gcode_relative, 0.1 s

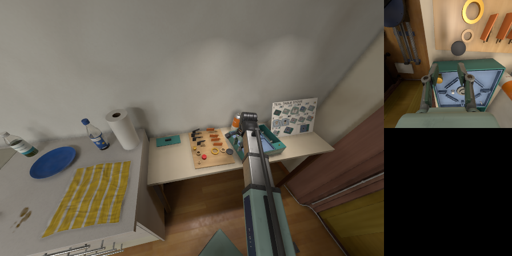R 569 408 131, 1 -1 -100, 47 88 0, 42. Base. Camera 10 230 789, 48 53 -70, 74 -67 0

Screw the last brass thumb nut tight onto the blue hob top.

G91 G1 X-13.3 Y18.3 Z-2.5 A0.5 B0.1 C7.5 S42.5
